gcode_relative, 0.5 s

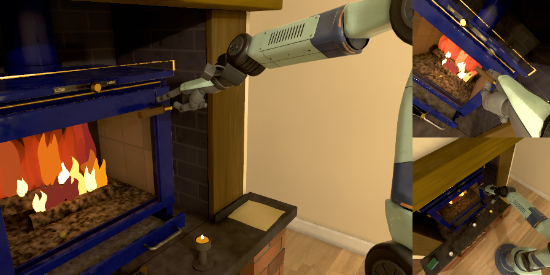R 338 -468 1114, 20 -19 -96, 71 -65 28, 0, tips 26 84 87, 27 143 98, 5 40 64, -9 33 62, -17 27 74. Camera 381 382 1332, -10 -95 -30, -99 11 -1

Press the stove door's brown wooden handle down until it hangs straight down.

G91 G1 X22.6 Y-17.8 Z-7.1 A-0.3 B-0.4 C-1.0 S0.0
M100 (index) -0.2 -2.6 2.4
M100 (ring) 0.1 3.4 -3.5
M100 (little) -0.4 1.5 -8.0
